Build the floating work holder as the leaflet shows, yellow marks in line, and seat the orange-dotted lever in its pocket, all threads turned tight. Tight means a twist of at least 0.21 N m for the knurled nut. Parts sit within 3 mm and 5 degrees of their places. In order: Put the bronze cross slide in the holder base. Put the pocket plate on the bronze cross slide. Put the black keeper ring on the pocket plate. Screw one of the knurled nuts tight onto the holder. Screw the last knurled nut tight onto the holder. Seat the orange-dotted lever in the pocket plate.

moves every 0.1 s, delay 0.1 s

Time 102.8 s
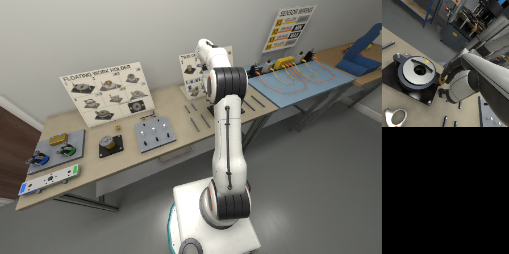C552 R535630408501600500540499408033t522542677i535602680m509591678r486557593l470556584e524552335

R493500480i496475494
R503499478i497477494
R516498482
R526498494i500499500
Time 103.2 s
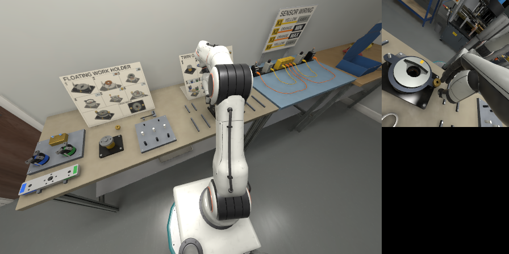C552 R534630402500600500540500409023t522542677i532582675m509591678r486557593l470556584e524547328

R529498506i502512504
R525499517i502515505
R517499524t516511500i502512503
R500501522t516516498i501506501
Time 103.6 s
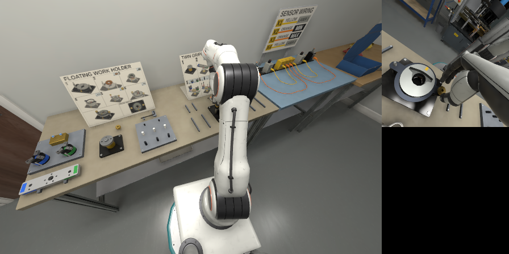C552 R544629403499600500541501409036t511530677i533585677m509591678r486557593l470556584e528548330

R483501517t504505499
R473501505t498499500
R469501493
R474500482m499487496
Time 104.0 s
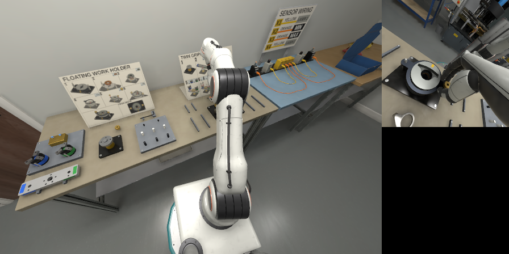C552 R541630410500600499541499409029t525545676i534591678m510600680r486557593l470556584e526554336

R484499475m500488496
R501498475i497491498m500497499
R517498482i499497499m500501500
R527499494m500503501
